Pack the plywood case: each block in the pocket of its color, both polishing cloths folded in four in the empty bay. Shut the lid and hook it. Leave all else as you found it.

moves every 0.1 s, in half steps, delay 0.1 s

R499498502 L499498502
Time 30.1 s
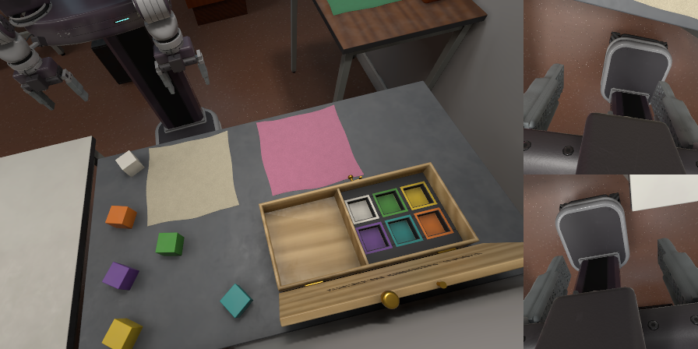C562 R341636389500600500403500475094e332513410 L435635395500600500403500475094e424516426

B501501501
B505505502
B511509504
B517514506
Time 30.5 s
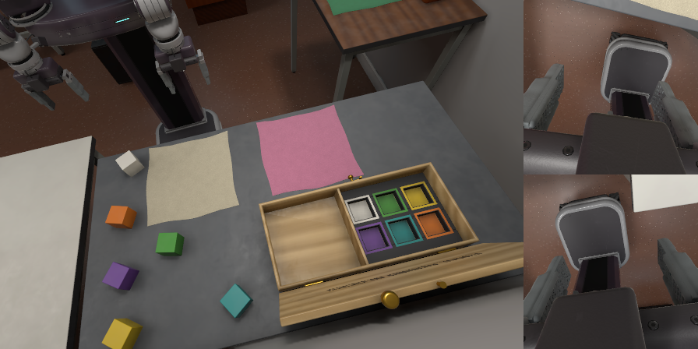C562 R343636387500600500403500474094e335513408 L438634394500600500403500474094e427516425

B522519508
B526523509
B531527511
B535531513
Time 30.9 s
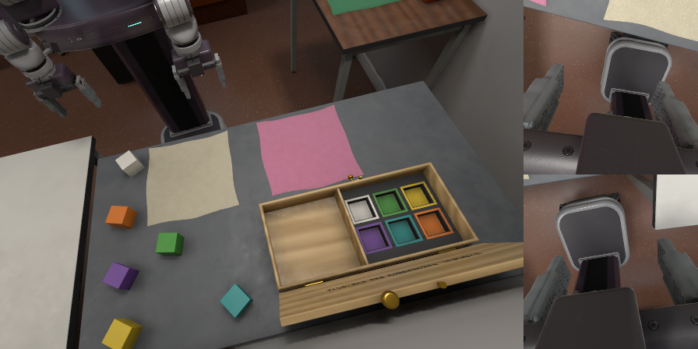C562 R358636378500600500404500472094e350513399 L453635387500600500404500472094e440516418

B539535515
B543538516
B546540517
B548542518
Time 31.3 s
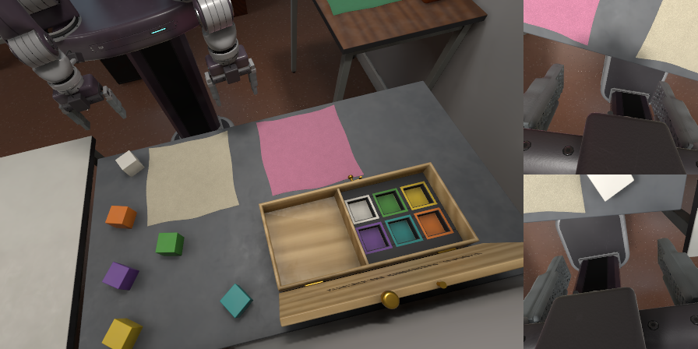C562 R384636364500600500406500467094e374513384 L478635378500600500406500467094e464516408

B550544518
B552546519
B553547520
B553547520
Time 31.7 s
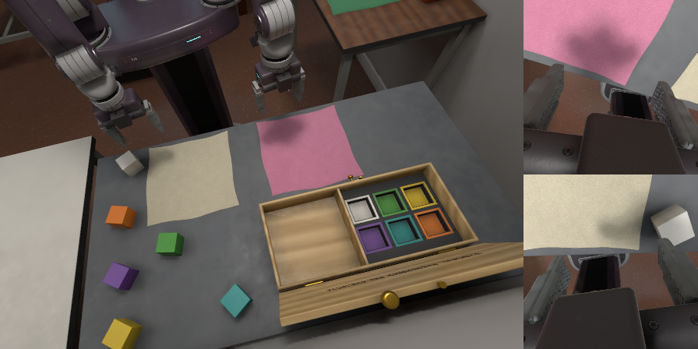C562 R416636349500600500408500462094e405513368 L509635368500600500408500462094e493516398

B553546519
B552546519
B550545519
B549544518
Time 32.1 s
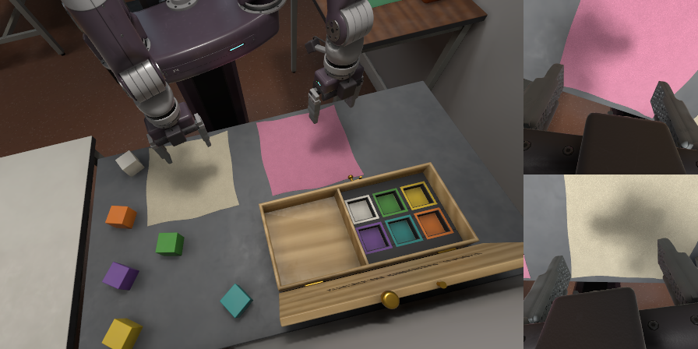C562 R449636335500600500410500456094e437512354 L541635360500600500410500456094e523516389

B547541517
B544539517
B541536516
B537533514
